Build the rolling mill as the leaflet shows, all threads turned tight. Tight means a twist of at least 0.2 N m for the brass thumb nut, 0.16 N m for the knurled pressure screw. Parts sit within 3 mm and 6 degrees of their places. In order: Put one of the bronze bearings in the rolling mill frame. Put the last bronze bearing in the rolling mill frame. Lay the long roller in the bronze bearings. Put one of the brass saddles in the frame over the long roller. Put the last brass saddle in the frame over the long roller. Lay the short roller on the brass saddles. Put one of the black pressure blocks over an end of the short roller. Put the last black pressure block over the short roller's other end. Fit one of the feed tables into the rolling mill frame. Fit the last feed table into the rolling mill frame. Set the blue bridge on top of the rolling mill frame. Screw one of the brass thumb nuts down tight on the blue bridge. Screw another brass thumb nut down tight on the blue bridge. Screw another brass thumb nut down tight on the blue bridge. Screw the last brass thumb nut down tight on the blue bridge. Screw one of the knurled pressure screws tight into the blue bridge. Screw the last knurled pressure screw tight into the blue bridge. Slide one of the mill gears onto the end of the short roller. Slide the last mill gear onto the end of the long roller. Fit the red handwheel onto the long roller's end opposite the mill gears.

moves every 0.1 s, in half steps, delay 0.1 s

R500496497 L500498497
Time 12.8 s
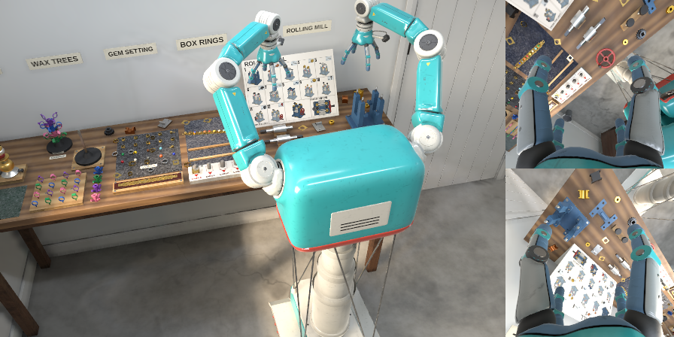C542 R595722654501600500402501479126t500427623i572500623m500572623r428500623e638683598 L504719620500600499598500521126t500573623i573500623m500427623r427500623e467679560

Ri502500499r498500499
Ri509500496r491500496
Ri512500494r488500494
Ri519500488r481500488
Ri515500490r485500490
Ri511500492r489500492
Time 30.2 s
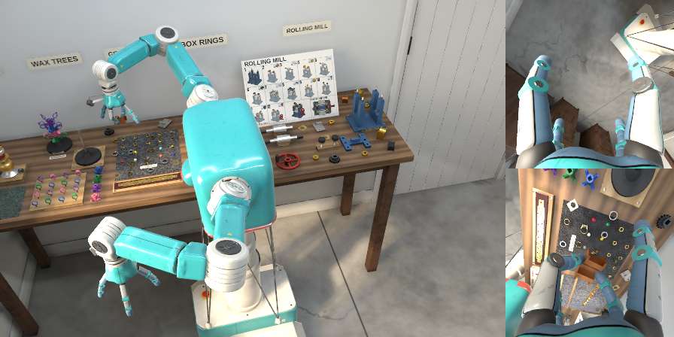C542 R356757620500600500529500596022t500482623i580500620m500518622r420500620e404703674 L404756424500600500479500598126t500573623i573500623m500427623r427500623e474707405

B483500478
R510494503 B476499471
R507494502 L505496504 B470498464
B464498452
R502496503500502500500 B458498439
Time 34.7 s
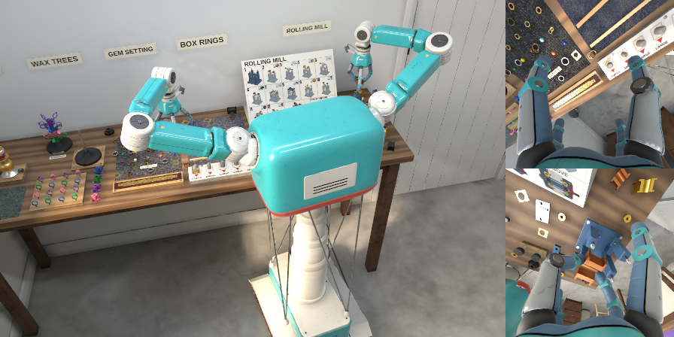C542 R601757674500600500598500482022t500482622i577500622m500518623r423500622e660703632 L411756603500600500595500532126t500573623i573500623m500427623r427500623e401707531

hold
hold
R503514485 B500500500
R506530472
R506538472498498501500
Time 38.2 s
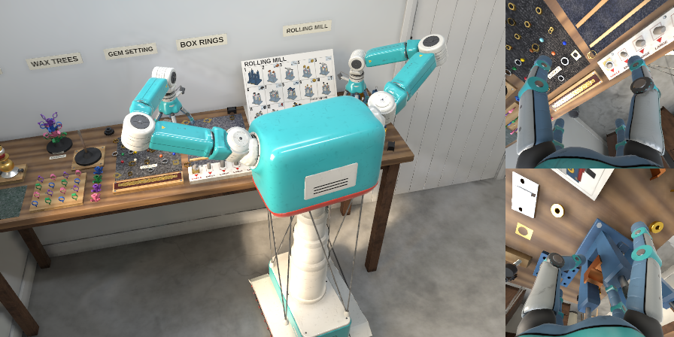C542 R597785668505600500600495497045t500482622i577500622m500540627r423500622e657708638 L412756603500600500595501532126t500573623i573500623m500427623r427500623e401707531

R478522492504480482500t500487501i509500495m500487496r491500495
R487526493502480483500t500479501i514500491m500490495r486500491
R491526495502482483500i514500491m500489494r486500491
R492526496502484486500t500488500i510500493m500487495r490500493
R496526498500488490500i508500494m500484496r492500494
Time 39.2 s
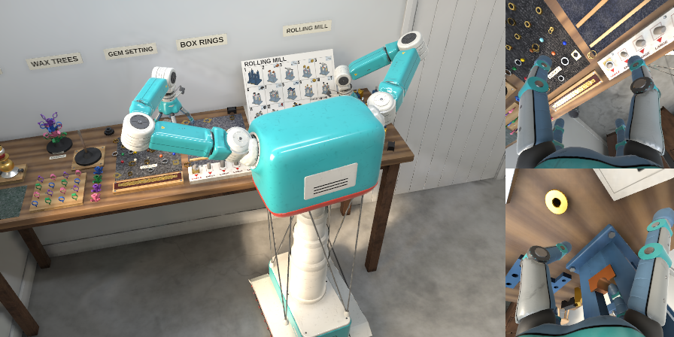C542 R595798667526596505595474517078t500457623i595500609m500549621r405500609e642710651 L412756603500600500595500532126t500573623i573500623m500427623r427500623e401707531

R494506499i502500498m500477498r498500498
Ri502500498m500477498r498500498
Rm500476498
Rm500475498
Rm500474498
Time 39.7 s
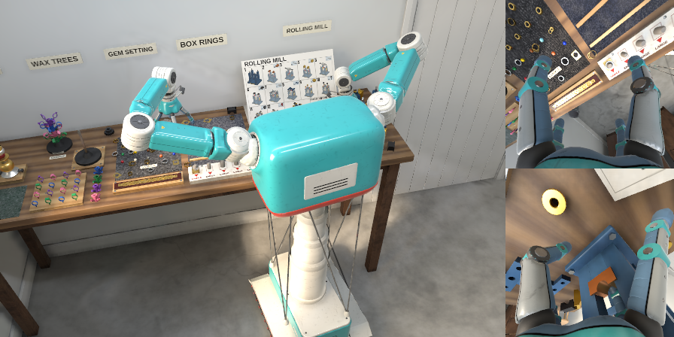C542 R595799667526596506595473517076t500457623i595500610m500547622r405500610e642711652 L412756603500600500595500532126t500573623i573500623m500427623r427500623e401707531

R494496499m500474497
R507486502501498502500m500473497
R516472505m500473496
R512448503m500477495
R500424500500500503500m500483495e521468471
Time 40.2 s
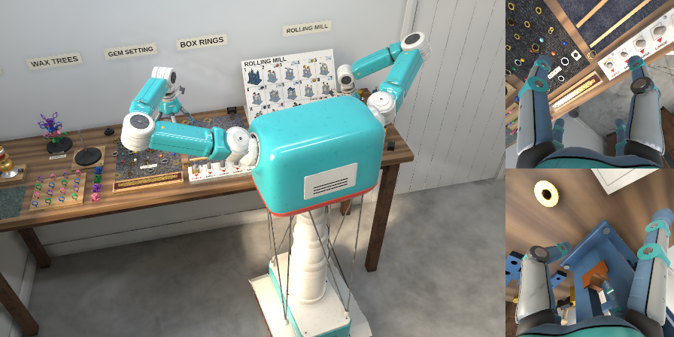C542 R598796668526597506595474517063t500457623i595500610m500534624r405500610e645711649 L412756603500600500595500532126t500573623i573500623m500427623r427500623e401707531

R496410498498500504500m500499499e518464468
R499406498498500504500m500516503
R500406497500500503500m500519503
R500410497500500503500m500515502
R499428498500500503500m500509501
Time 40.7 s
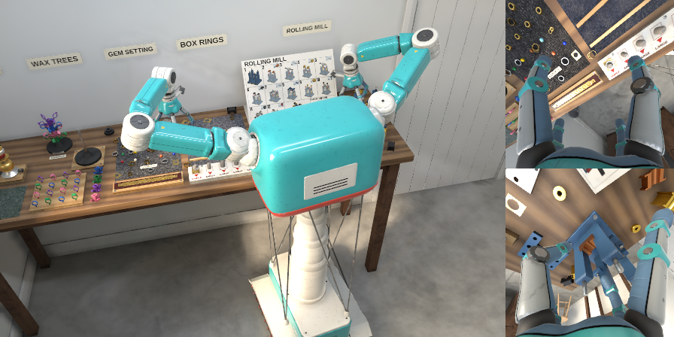C542 R597772668522597506596477518066t500457623i595500610m500536623r405500610e651703641 L412756603500600500595500532126t500573623i573500623m500427623r427500623e401707531

R500448500500500503500
R500472500m500502500
hold
hold
hold
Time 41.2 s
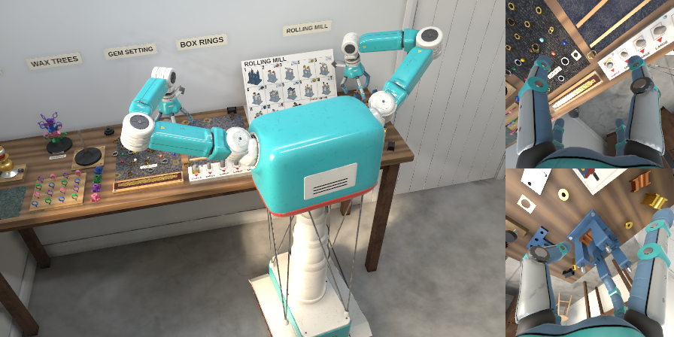C542 R597763668520598505596479518072t500457623i595500610m500542623r405500610e652700638 L411756603500600500595500532126t500573623i573500623m500427623r427500623e401707531

hold
Rt500496501i499500501m500505501r501500501
Rt500486502i491500506m500514502r509500506
Rt500476501i483500511m500524501r517500511
Rt500478500i480500512m500525499r520500512
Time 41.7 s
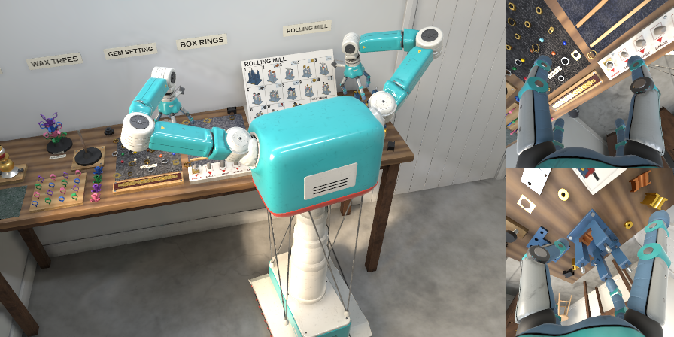C542 R597763668521598505596479518089t500449625i590500614m500551625r410500614e652700638 L411756603500600500595500532126t500573623i573500623m500427623r427500623e401707531

Rt500483498m500518498
hold
hold
hold
R505472504502516503500t500504500i495500500m500496500r505500500
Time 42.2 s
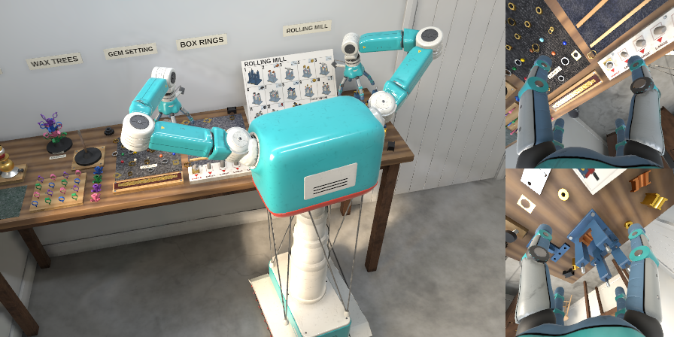C542 R597763668521598505596479518126t500427623i573500623m500573623r427500623e652700638 L411756603500600500595500532126t500573623i573500623m500427623r427500623e401707531

R513446513505534504500t500512500i488500500m500488500r512500500
R528440536508558507500e511488481
R543452558510578510500t500509499i490500499m500490499r510500499
R548474572511588511500t500506499i490500499m500490499r510500499
R543498575510590510500t500506500i489500500m500489500r511500500
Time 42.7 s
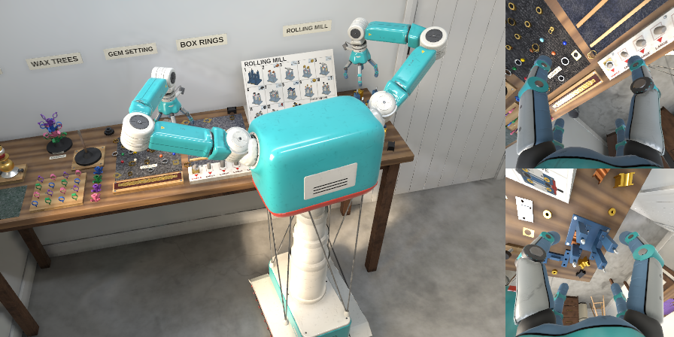C542 R604752677516599503594486469106t500440623i559500624m500559623r441500624e655699635 L411756603500600500595500532126t500573623i573500623m500427623r427500623e401707531

R532514577507592509500t500506500i489500500m500488500r511500500
R521526572506592508500t500506500i488500500m500488500r512500500e480504523
R513534569506594508500t500507500i489500500m500488500r511500500e474502528
R503538566505592506500t500508500i488500500m500488500r512500500
R496544564502594506500t500508500i489500500m500489500r511500500
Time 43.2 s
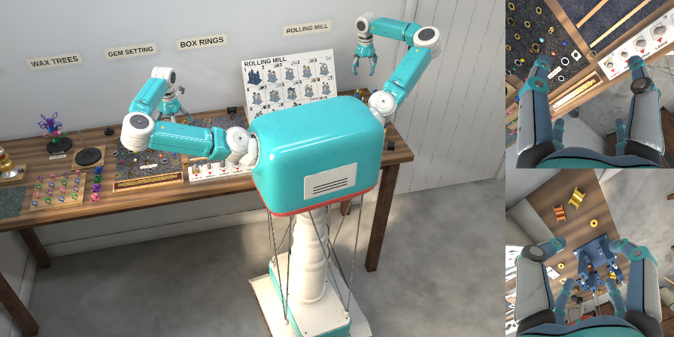C542 R610758697507600498537496407079t500450623i543500623m500542623r457500623e651701639 L411756603500600500595500532126t500573623i573500623m500427623r427500623e401707531

R489550561501594507500t500508500i495500500m500495500r505500500
R483558556499594506500t500510500i495500500m500496500r505500500
R478564553498592504500t500504500i493500499m500494499r507500499
R473574546497590502500t500517496i473500491m500474491r527500491e449530542
R471580538497582502500t500505500i499500500m500499500r501500500e451532538
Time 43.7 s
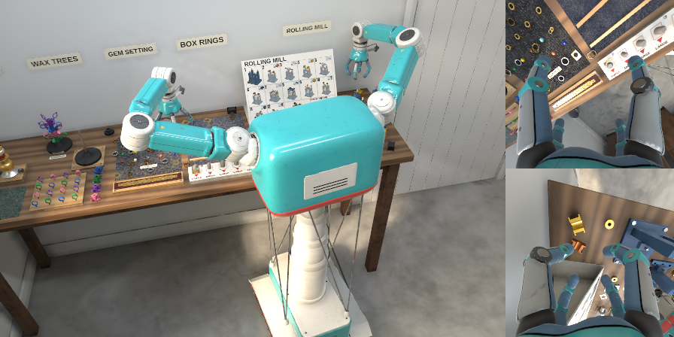C542 R606774713499600494453494412057t500462623i532500623m500532623r468500623e640707651 L411756603500600500595500532126t500573623i573500623m500427623r427500623e401707531

R474570522497562502500t500515496i486500495m500486495r514500495
R483554508497540502500t500497501i513500503m500513503r487500503
R493526501498520501500t500496501i510500502m500510502r490500502
Rm500512503
R499496498
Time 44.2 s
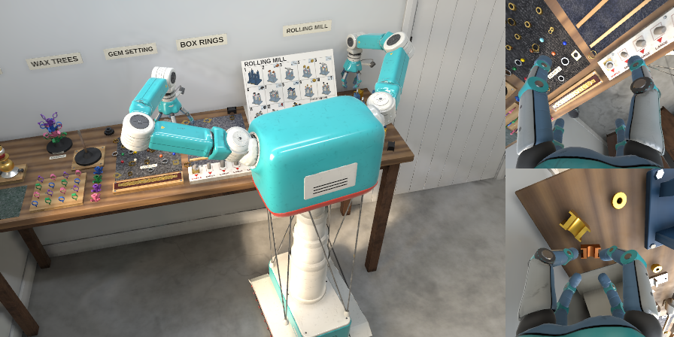C542 R601789717495600493421491440048t500468622i530500622m500530622r470500622e632714658 L412756603500600500595500532126t500573623i573500623m500427623r427500623e401707531

hold
hold
R494518495
R488540491
R485558491
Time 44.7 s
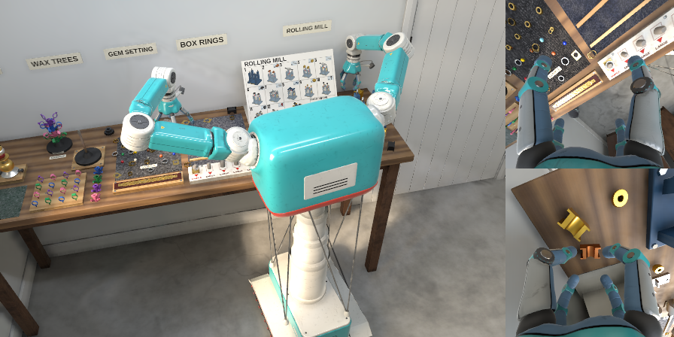C542 R600792717495600493421491439053t500467623i533500623m500533623r467500623e632715658 L411756603500600500595500532126t500573623i573500623m500427623r427500623e401707531

R485562494
R488554494
R495540496
R499520498
hold
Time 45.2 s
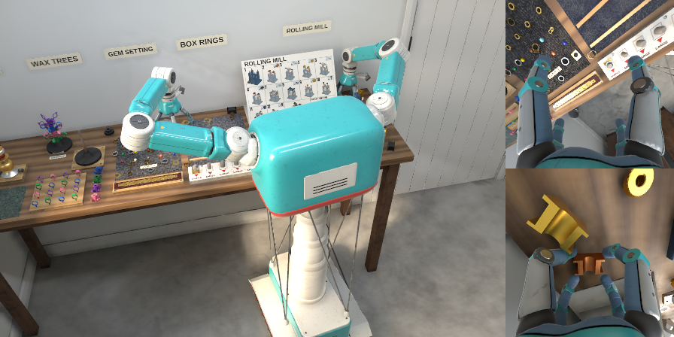C542 R597806716495600493421491439053t500467623i533500623m500533623r467500623e629722661 L411756603500600500595500532126t500573623i573500623m500427623r427500623e401707531

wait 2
R502498499
Rt500503500i496500500m500496500r504500500
Rt500504500
Rt500504500i496500500m500495500r504500500
Rt500504500i496500500m500495500r504500500
Rt500504500i496500500m500495500r504500500
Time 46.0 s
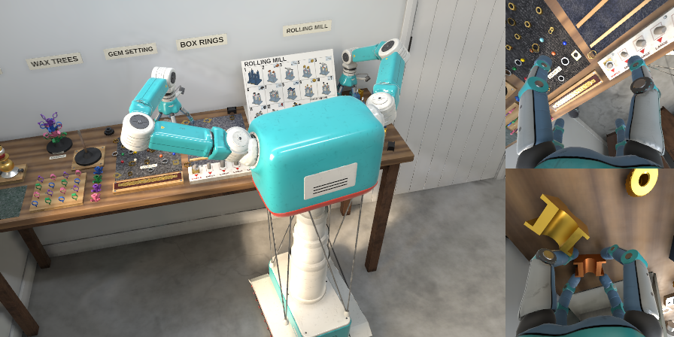C542 R597806716495600493421491439047t500470623i530500623m500530623r470500623e629722661 L411756603500600500595500532126t500573623i573500623m500427623r427500623e401707531

Rt500504500i496500500m500495500r505500500
Rt500504500i496500500m500500501r502500500
Rt500502500i496500499m500496499r504500499
Rt500507497i489500496m500488495r512500496
Rt500509496i486500494m500484493r515500494
Ri487500495
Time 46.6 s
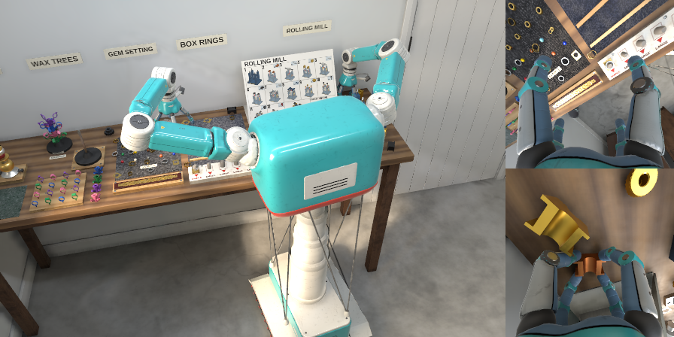C542 R597806716495600493421491439038t500475623i525500623m500526623r474500623e629722661 L411756603500600500595500532126t500573623i573500623m500427623r427500623e401707531

Rm500487495
Rr512500495
Rt500509497i486500495m500485495r514500495
Rt500510496i484500494m500484494r516500494
R502492499t500512495i482500492m500482492r518500492
R504468499
R510442500503502500500
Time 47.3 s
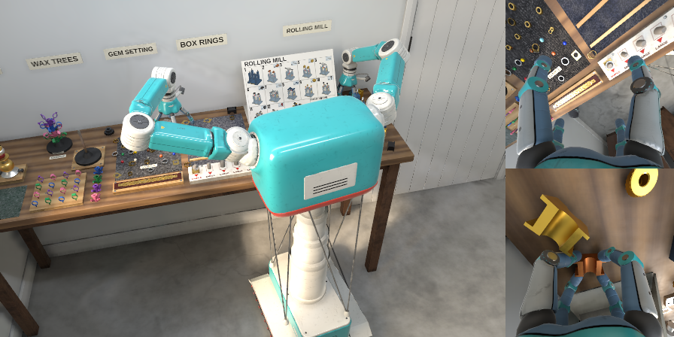C542 R597806716495600493421491439036t500475622i525500622m500525622r475500622e629722661 L411756603500600500595500532126t500573623i573500623m500427623r427500623e401707531

R520416502
R528398504500500500500
R518390501
R505388496
R495386491e500450480
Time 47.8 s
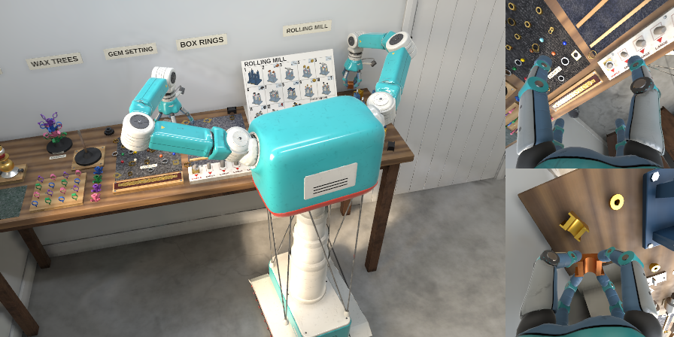C542 R602784716495600494421492440036t500475622i525500622m500525622r475500622e634712656 L412756603500600500595500532126t500573623i573500623m500427623r427500623e401707531

R491388485
R486392475
R481396466
R470406452
R462418438
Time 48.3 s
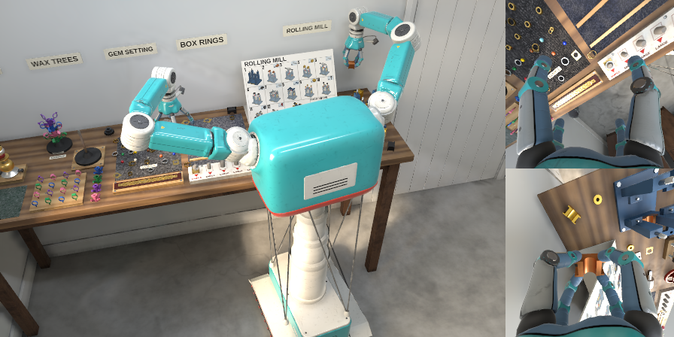C542 R599755711495600494421492440036t500475622i525500622m500525622r475500622e635700650 L412756603500600500595500532126t500573623i573500623m500427623r427500623e401707531

R454444424
R445470413
R444498409e513476475
R444518409498500501500
R447536412
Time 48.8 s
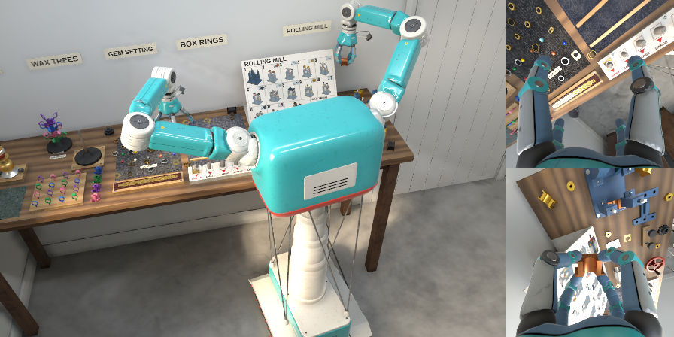C542 R586744691495600494421493439036t500475622i525500622m500525622r475500622e639691642 L412756603500600500595500532126t500573623i573500623m500427623r427500623e401707531

R449546418
R453556423
R454562424
R456570428
R459572431
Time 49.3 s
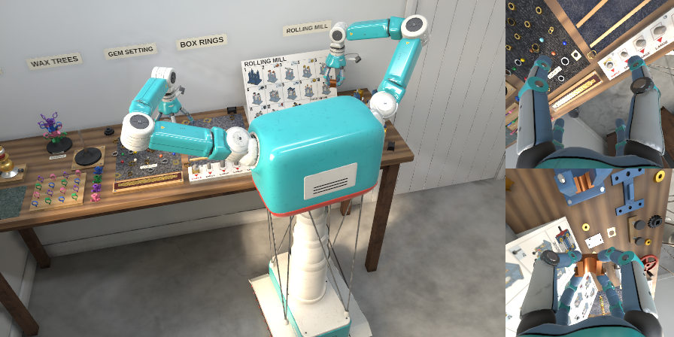C542 R572758669495600494421492439036t500475622i525500622m500525622r475500622e638690642 L411756603500600500595500532126t500573623i573500623m500427623r427500623e401707531

R462576435e457500523
R463580440e448502528
R466582443e438508531
R468586446497500500500
R473590452
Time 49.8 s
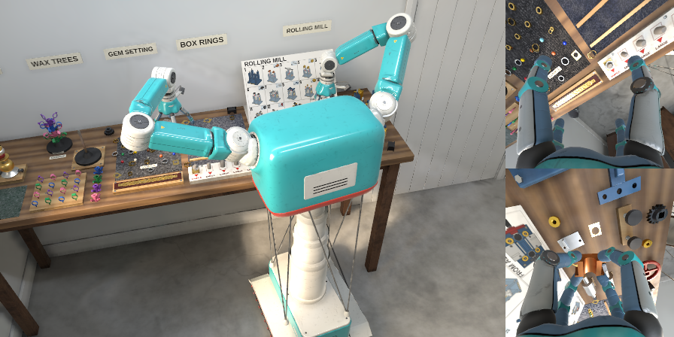C542 R561780653495600494421492439036t500475622i525500622m500525622r475500622e626691649 L411756603500600500595500532126t500573623i573500623m500427623r427500623e401707531

R478590462
R488576474
R493558485
R498530494
hold
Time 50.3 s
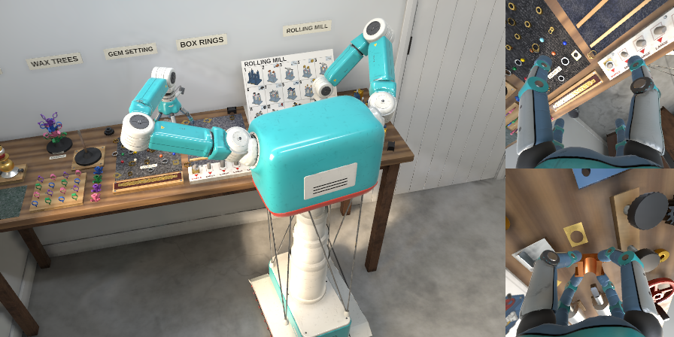C542 R556803644495600493421491439036t500475622i525500622m500525622r475500622e609699657 L411756603500600500595500532126t500573623i573500623m500427623r427500623e401707531

hold
Rm501483493r517500493
hold
hold
R500500500
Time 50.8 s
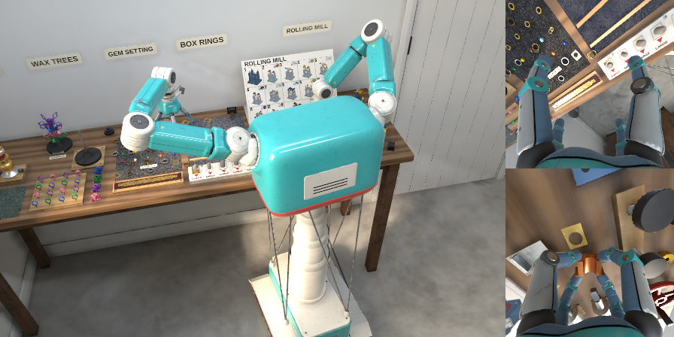C542 R556804644495600493421491440036t500475622i525500622m500525622r475500622e609700658 L411756603500600500595500532126t500573623i573500623m500427623r427500623e401707531

R500504500
R502508499
R502508499
R500508497
R500508497
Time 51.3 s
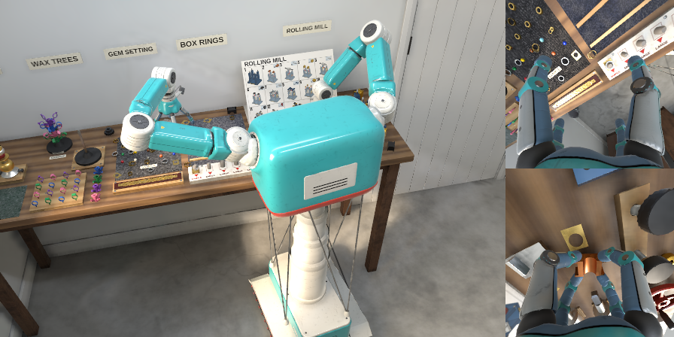C542 R556806644495600493421491439036t500475622i525500622m500525622r475500622e608701659 L411756603500600500595500532126t500573623i573500623m500427623r427500623e401707531

R500508500
R502496499
hold
hold
hold
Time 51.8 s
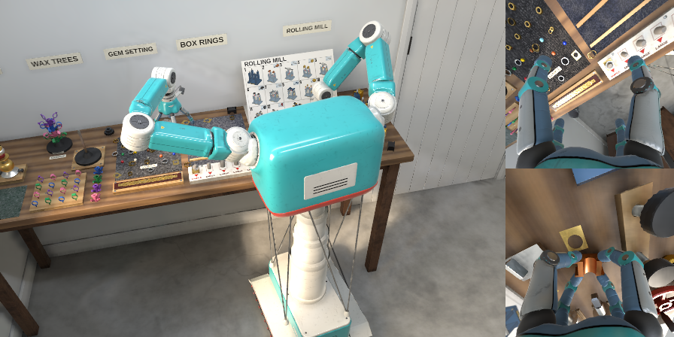C542 R556807644495600493421492440036t500475622i525500622m500525622r475500622e607702659 L411756603500600500595500532126t500573623i573500623m500427623r427500623e401707531

hold
hold
R500498500t500510496i485499494m501485494r515499494
R500500500t500504499i493500498m500494498r506500498
Rt500499500i501500500m500501500r499500500
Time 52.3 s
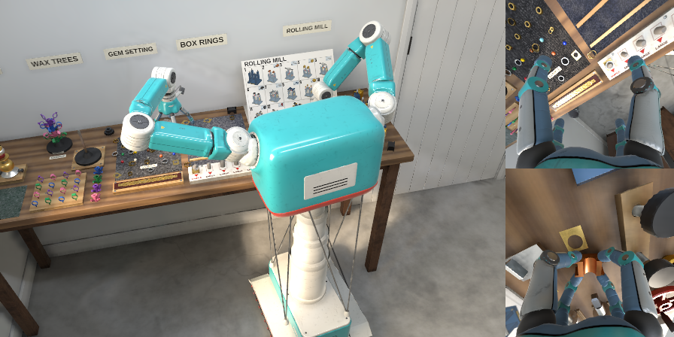C542 R556807644495600493421492440036t500475622i525500622m500525622r475500622e607702659 L411756603500600500595500532126t500573623i573500623m500427623r427500623e401707531

Rt500498500i502500500m500502500r498500500
Rt500497500i503500500m500502500r498500500
R502498499t500496500i503500500m500503500r497500500
R500480497t500493500i507500500m500507500r493500500
R500458497m500507500
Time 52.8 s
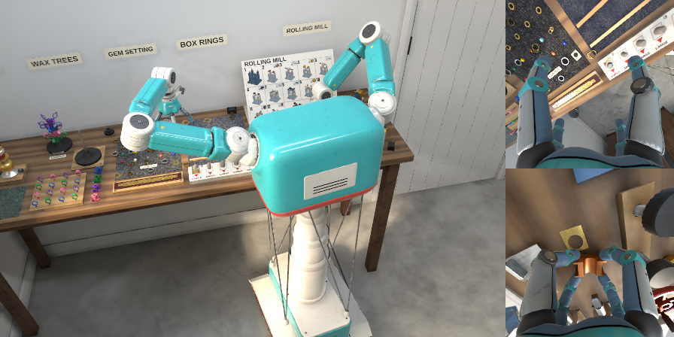C542 R556807644495600493421491440043t500472622i528500622m500528623r472500623e607702659 L411756603500600500595500532126t500573623i573500623m500427623r427500623e401707531

R500440500m500505500
R500434500
R499442498t500499501i501500501
R500456497
R502476499
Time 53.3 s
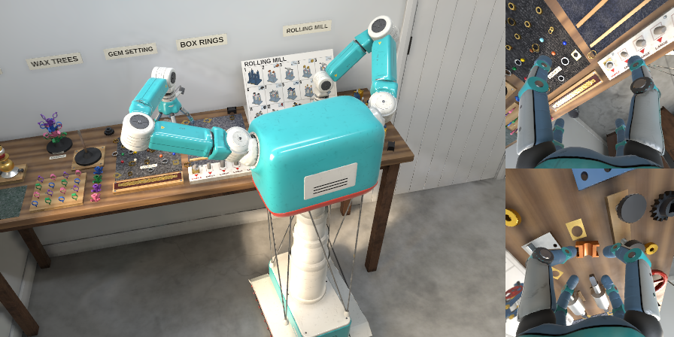C542 R556793644495600493421491439055t500466623i534500623m500535623r466500623e614695654 L411756603500600500595500532126t500573623i573500623m500427623r427500623e401707531

hold
hold
Ri501500500r499500501
Rt500495502i509500502m500505502r493500502
Rt500482503i526500502m500518503r478500503
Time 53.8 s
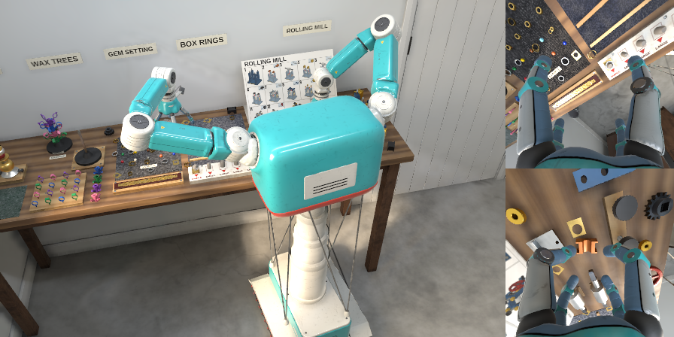C542 R556791644495600493421491439056t500465623i534500623m500535623r465500623e616693653 L411756603500600500595500532126t500573623i573500623m500427623r427500623e401707531

Rt500474502i549500493m500530502r453500494
Rt500471499i547500488m500532499r452500489
Rt500478497i532500487m500523497r464500487
Rt500487497i513500492
Ri510500493r491500493
